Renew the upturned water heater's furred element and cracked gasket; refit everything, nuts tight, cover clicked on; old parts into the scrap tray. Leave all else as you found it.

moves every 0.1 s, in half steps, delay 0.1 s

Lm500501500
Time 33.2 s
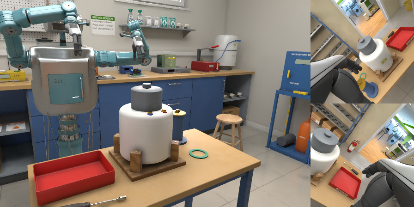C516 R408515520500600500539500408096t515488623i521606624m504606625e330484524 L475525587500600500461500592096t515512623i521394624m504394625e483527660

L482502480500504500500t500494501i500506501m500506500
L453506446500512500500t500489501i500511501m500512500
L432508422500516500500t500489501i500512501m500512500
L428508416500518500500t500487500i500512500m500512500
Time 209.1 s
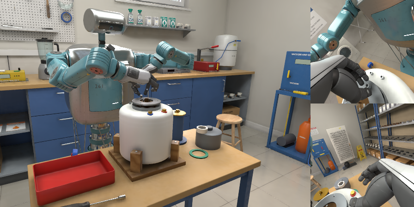C516 R492542459520557579597500475044t515517624i521576626m504577626e409539473 L487558506500600500598500518017t515469624i524437626m506437625e545525566

L500500498500504500500t500499500m500501500
L495500492500530500500t500499500i500501500
L491500487500556500500
L486500483500570500500
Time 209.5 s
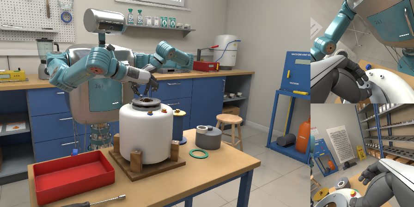C516 R492542460520557579597500475044t515517624i521576626m504577626e409539473 L486558505500600500600500504016t515469624i524437625m506438625e544526564

L486500483500572500500
L489500485500568500500e450492434
L491504487500560500500e453490446
L493512491500540500500
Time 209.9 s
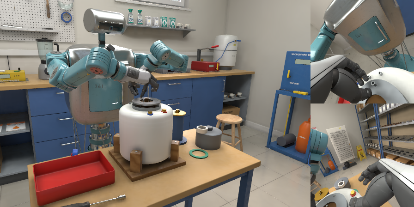C516 R492542459520557579597500475044t515517624i521576626m504577626e409539473 L483558501500600500589500455016t515469624i524437625m506438625e534527550

L496518496500520500500
L500514500
hold
hold
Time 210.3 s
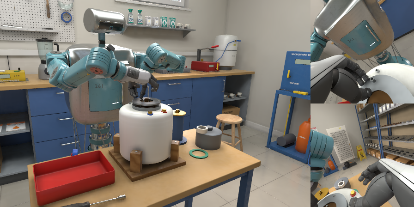C516 R492542459520557580597500475044t515517624i521576626m504577626e409539473 L483561501499600500582501443016t515469624i524438625m506438625e529527545

hold
L529500507
L554502519
L540502544
L511502557500500498500i500508498
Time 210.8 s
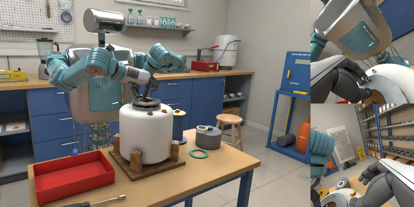C516 R491542459520557580597500475044t515517624i521576626m504577626e409539473 L487561502499600500582501443019t515469624i524431627m506438625e532528548

L476500542i500505499m501500500e513500515
L450498505i500501500e486494483
L460500462e466492459
L492502440e464494459
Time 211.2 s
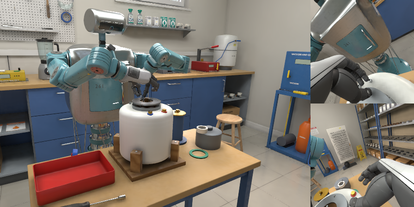C516 R492542460520557579597500475044t515517624i521576626m504577626e409539473 L484561509500600500583500444016t516469624i524438625m506438625e535528551

L528500459t491497499e484496483
L552500499t496498500
L540500540t499499500
L514502561i500508498
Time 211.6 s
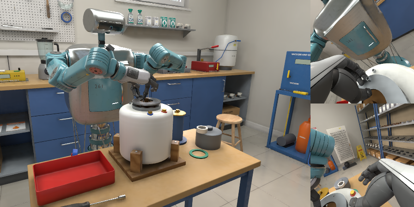C516 R491542459520557579597500475044t515517624i521576626m504577626e409539473 L487561502500600500582501443020t515469624i524431627m506438625e532527548

L476502542t501500500i499506499
L450500507i500501500
L460500462e466492459
L488502439e462488457
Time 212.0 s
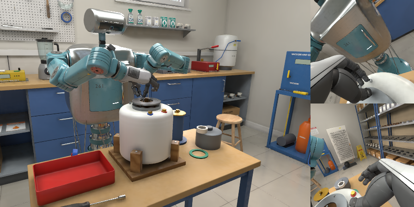C516 R492542460520557579597500475044t515517624i521576626m504577626e409539473 L484561509500600500583500444016t516470625i524439625m506437625e535529551

L497500452t491496499i500499500
L500500482
Lt499499500
hold
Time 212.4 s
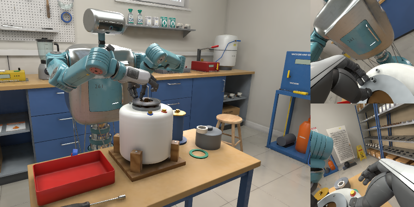C516 R492542459520557580597500475044t515517624i521576626m504577626e409539473 L482561500500600501582500443016t515469624i524438625m506437625e529527545

hold
L495500531
L496500559
L525500554
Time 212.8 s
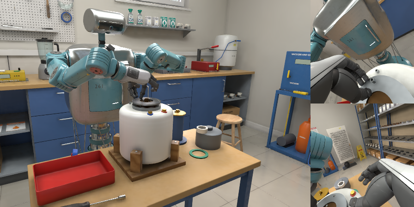C516 R492542459520557580597500475044t515517624i521576626m504577626e409539473 L482561503500600500582500443016t515469624i524438625m506438625e531527547

L553500527
L547500489t510494500
L520500454e477488472
L477500448t501499500
